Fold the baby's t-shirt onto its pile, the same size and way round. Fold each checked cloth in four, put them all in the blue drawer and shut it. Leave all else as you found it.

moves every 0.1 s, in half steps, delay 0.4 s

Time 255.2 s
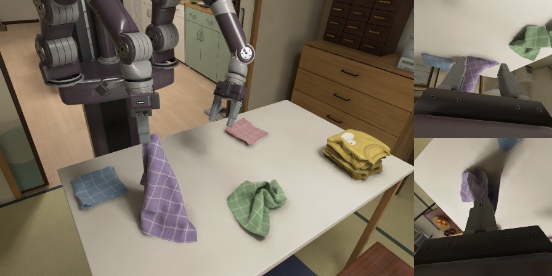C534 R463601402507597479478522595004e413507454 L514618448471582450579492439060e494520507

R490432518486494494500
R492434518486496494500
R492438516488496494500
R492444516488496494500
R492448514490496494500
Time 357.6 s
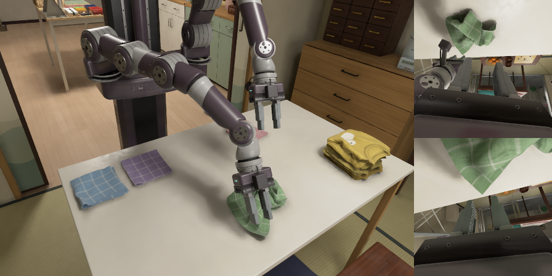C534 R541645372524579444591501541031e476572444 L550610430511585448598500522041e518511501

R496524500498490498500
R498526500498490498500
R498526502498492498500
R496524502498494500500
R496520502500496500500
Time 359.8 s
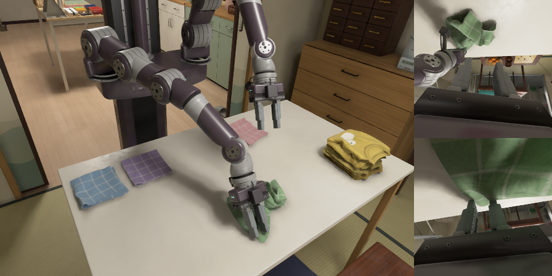C534 R541657372531578445586501550025e474584443 L550610430511585448598500522041e518511500

hold
R494508502500500502496
hold
hold
hold
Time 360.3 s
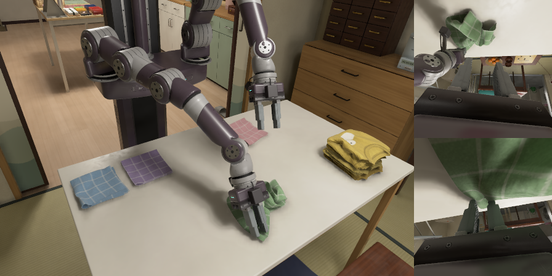C534 R541657372532578446586500550021e474584443 L550610430511585448598500522041e518511500

R494508504502500500495
hold
hold
hold
R492508504502502502497
R492508504502502502505
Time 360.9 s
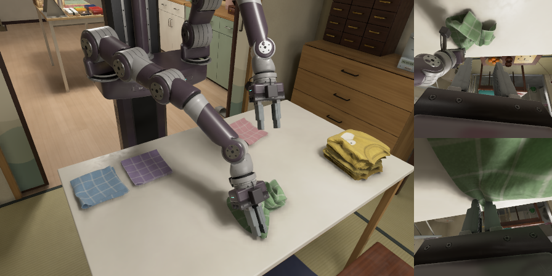C534 R541657371532578445586500551012e474584443 L550610430511585448598500522041e518511500

R494508504500500502504
hold
R494508504502500500490
hold
hold
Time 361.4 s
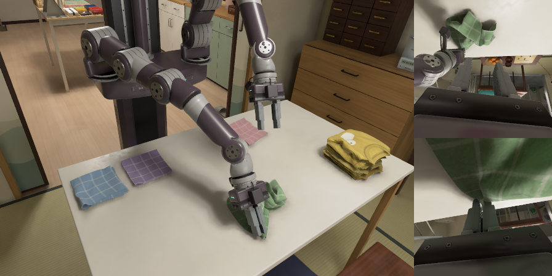C534 R541657371531578445586500550007e474584443 L550610430511585448598500522041e518511500

hold
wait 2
R492502506
R492494508 L498500504
R492480510500502502500 L496500508498502500500
R492464514 L494498510
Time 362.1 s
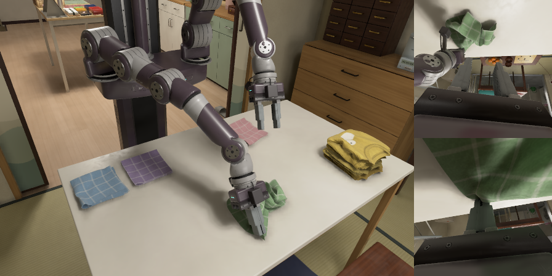C534 R541657372532578446586500550002e474584443 L550610430511585448598500522041e518511500

R492454520 L492500514498502498500
R490448522502502500500 L492502514498504498497
R490444522 L492502516498504500500
R490440522500502500500 L490502518498504500500
R488438522 L490502518498506500500
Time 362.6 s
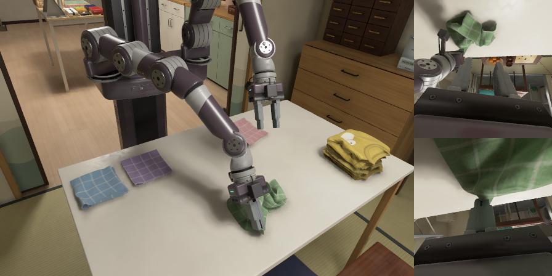C534 R540652373531578445587501550002e475574443 L549610431511584447598500521041e518511502

R488438524500504502500 L488502522496506500500
R488440524 L488502524496506498500
R488440522 L488504524496506498500
R488442522 L488504524496508500500
R488444520500502500500 L486504526496508500500
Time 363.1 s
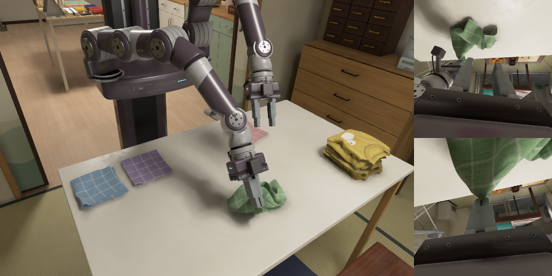C534 R538637379530578445587501548002e475554445 L547611436509583445599500516038e517512506

R488442520 L486504528496506500500
R488438522502502500500 L486504528496508500497
R488436524 L486504528496508500500
R488436524500502500500 L486504528496508500500
R488434524 L484506530496508500500
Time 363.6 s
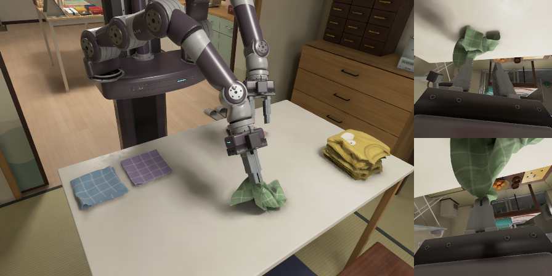C534 R536621385529578444588501547002e473538450 L544612442506580441600500510038e514514513

R486434526 L484506530496508500500
R486434526 L486504530496508500500
R486434526500502500500 L486504528496508500500
R486438526 L484504528496508500500
R484440526e488480512 L484504528496508500497e524478490
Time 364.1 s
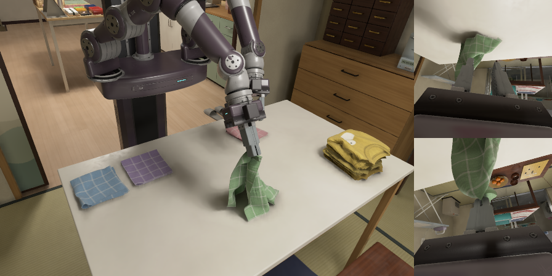C534 R533604391529578444589501546002e468524456 L541614450501577437600500502035e512516520

R484444526e476468522 L486504526496506500500e532474484
R484450526502502500500 L488506524496506500500e516492496
R482452528e490478510 L488502524494508500500e512498504
R480456530500502500500 L486504526494508500500e510500506
R478460530 L486504524496506500500
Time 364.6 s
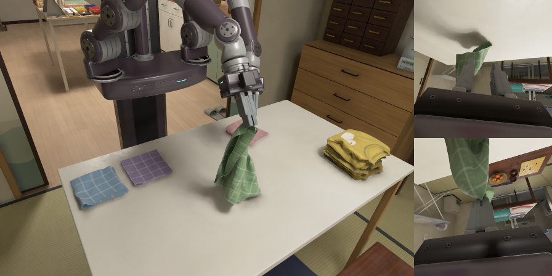C534 R530587398528578444589501545002e461513463 L538615458497575434600500495032e512515523

R476462532500502500500 L488502522498506500500
R472464536502504502500 L488502518498506502500
R468466540 L490502518498504502500
R468468540 L492502516498504500500
R468470540502502500500 L492502514498504500500
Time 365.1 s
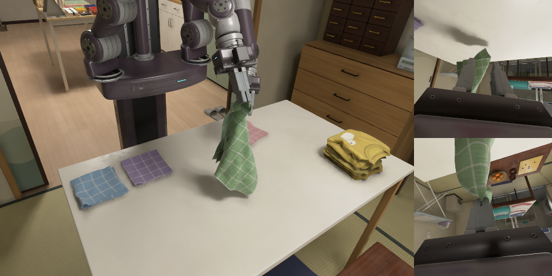C534 R525576406527578444590500544002e454505469 L535617464492572431599500489032e515514524

R470474536502504502500 L492500512498504500500
R476478532 L494500510498502500500
R482484524 L496500506
R488488514502502500500 L496500504
R492494506 L496498502500502500500
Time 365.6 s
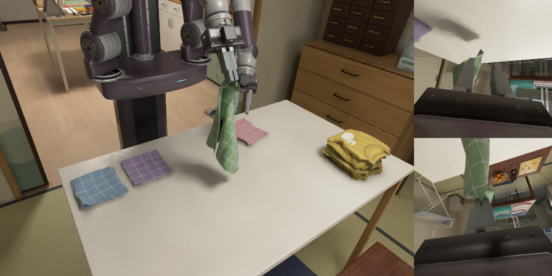C534 R517567417526579444591500542002e445498477 L533618468489570429599500484032e516514526

R496498502 L498498500
hold
hold
hold
hold
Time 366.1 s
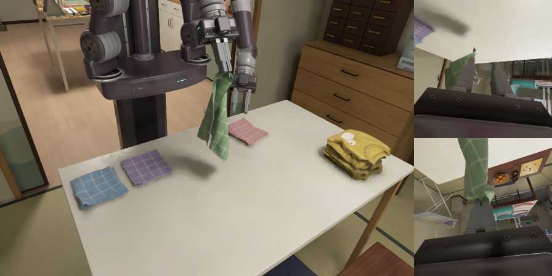C534 R514564421524579444591501541002e440496480 L532618469488569429599500483032e517515526

R496498500
hold
hold
hold
hold
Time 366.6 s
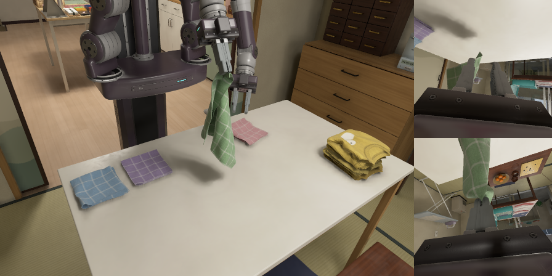C534 R514564421524579444591501541002e440496480 L533618469488569429599500483032e517515526

hold
hold
hold
hold
hold
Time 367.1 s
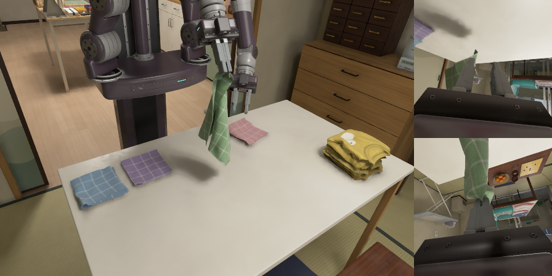C534 R514564421524579444591501541002e440496480 L533618469488569429599500483032e517515526

hold
hold
hold
hold
hold
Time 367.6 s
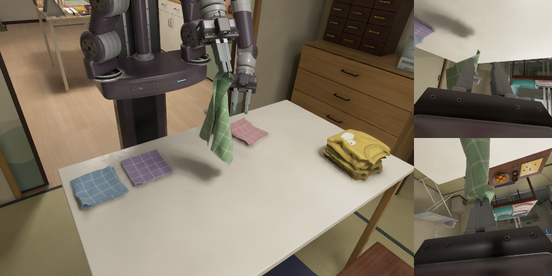C534 R514564421524579444591501541002e440496480 L533618469488569429599500483032e517515526

hold
hold
hold
hold
hold
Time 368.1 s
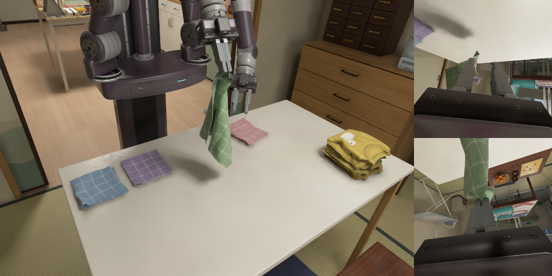C534 R514564421524579444591501541002e440496480 L533618469488569429599500483032e517515526

hold
hold
hold
hold
hold
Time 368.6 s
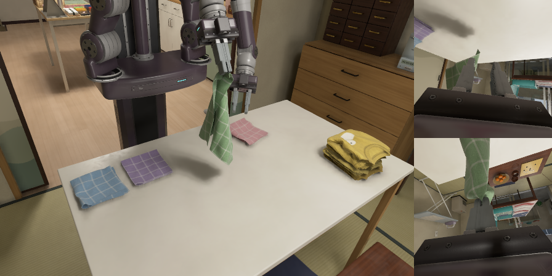C534 R514564421524579444591501541002e440496480 L533618469488569429599500483032e517515526

hold
hold
hold
hold
hold
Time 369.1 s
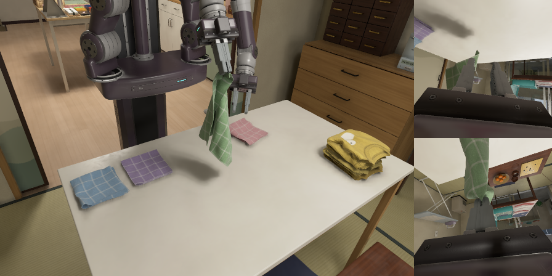C534 R514564421524579444591501541002e440496480 L533618469488569429599500483032e517515526

hold
hold
hold
hold
hold
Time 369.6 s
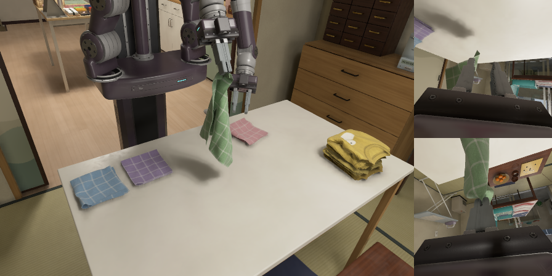C534 R514564421524579444591501541002e440496480 L533618469488569429599500483032e517515526

hold
hold
hold
hold
R496498500500504500500 L498498502
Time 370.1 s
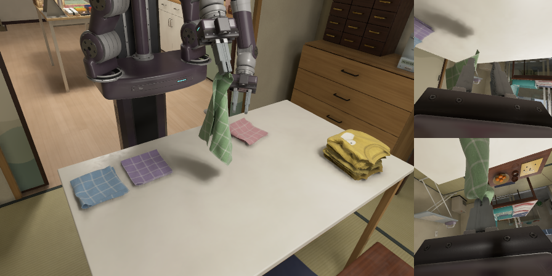C534 R514564421524579444591501541002e440496480 L533618469488569429599500483032e517515526

R496498500500506500500
R496498500500512500500
R496498500500518500500 L496498502500500500504
R496498498498522500500 L496496502
R496498498498526500500 L496496502500502500503
